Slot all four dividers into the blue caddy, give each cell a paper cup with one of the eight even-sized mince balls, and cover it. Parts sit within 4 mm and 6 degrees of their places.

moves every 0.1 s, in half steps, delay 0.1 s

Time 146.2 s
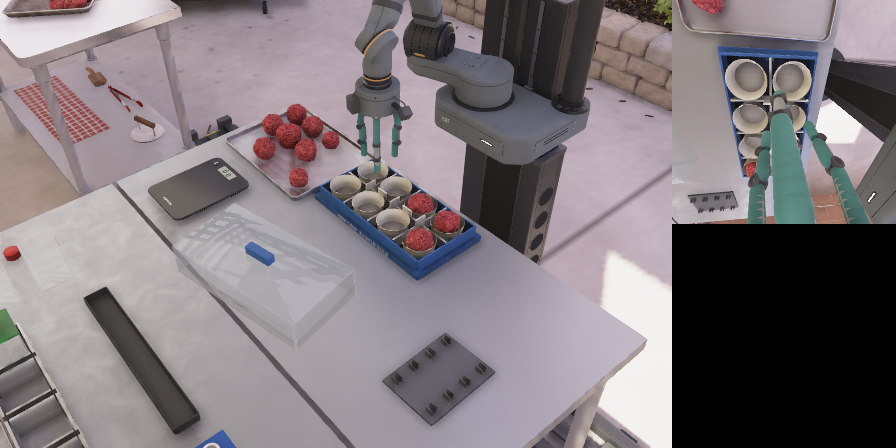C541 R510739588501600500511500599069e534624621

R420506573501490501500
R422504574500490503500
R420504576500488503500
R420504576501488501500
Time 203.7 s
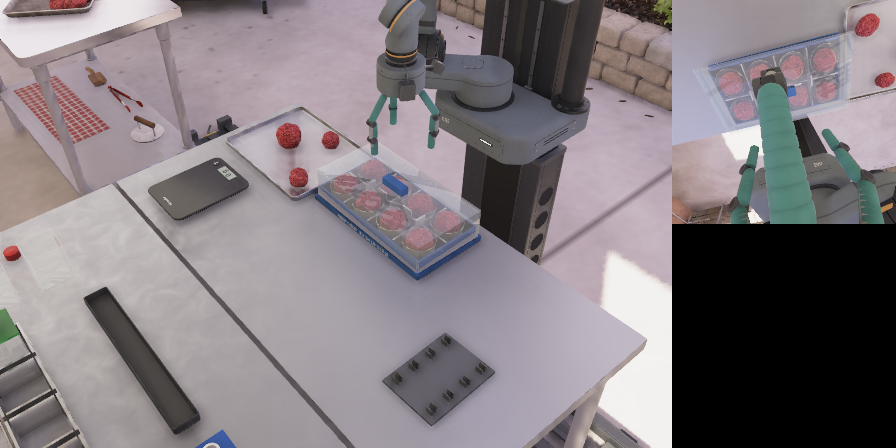C541 R523714565500600500408500538128e538621618

done
